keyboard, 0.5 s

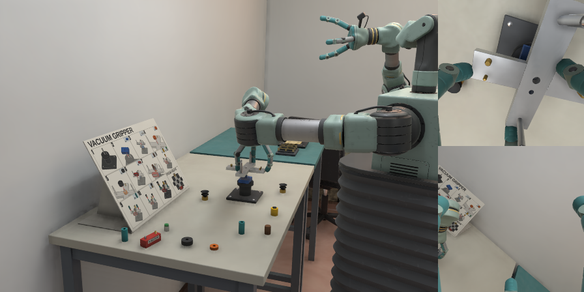R 388 -23 1558, -100 7 6, 5 -12 99, 142, tips 0 -82 147, 71 41 147, -71 41 147. L 128 424 1435, 0 100 -1, -90 0 -44, 104, tips 0 63 147, 47 -28 147, -54 -31 147. Base. Camera 538, 0 24 97, 100 -1 0

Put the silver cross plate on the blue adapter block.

L> f7 x15
